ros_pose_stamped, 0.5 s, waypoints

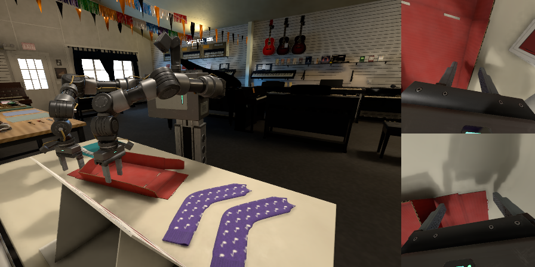R 595 -276 833, 0 4 -100, 3 -100 -4, 110. L 617 9 870, 0 0 -100, 100 3 0, 50. Base. Camera 1098 591 1254, -88 -37 -30, -38 92 -2
right_pose: {position: {x: 0.5950, y: -0.2756, z: 0.8334}, orientation: {x: -1.000, y: -0.017, z: 0.002, w: 0.019}}
right_gripper: {position: 0.1099}
left_pose: {position: {x: 0.6174, y: 0.0091, z: 0.8699}, orientation: {x: 0.695, y: 0.719, z: 0.002, w: 0.000}}
left_gripper: {position: 0.0498}
base: {forward: 0.0000, left: 0.0000, turn_left: 0.000}

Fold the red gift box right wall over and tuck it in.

right_pose: {position: {x: 0.5950, y: -0.2753, z: 0.8334}, orientation: {x: -1.000, y: -0.017, z: 0.002, w: 0.020}}
right_gripper: {position: 0.1100}
left_pose: {position: {x: 0.6198, y: 0.0094, z: 0.8207}, orientation: {x: 0.694, y: 0.720, z: -0.001, w: 0.001}}
base: {forward: 0.0000, left: 0.0000, turn_left: 0.001}
